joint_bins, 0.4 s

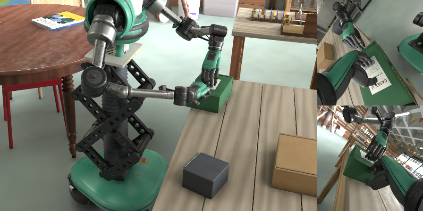R joints 6 54 -18 103 -59 51 98, 418 -163 863, 16 54 -83, 25 79 56, 10, tips 15 29 124, 15 64 125, 6 43 74, -10 40 66, -22 39 59. L joints 53 17 -54 96 63 -89 -37, 428 -30 898, 5 20 -98, 11 97 20, 49, tips 15 -14 124, 21 -77 125, 4 -79 125, -12 -81 122, -28 -83 109. Torso joints 278. Base. Camera 669 -1776 1710, -23 85 -48, 96 27 3

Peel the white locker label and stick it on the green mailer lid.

128 128 128 128 128 128 128 30 128 128 128 128 128 128 128 128 128 128 128 128 128 128 128 129 125 126 127 126 128 130 158 128 128 128 128 126 128 128 127 128 128 128 128 128 128 128 128 128 128 128
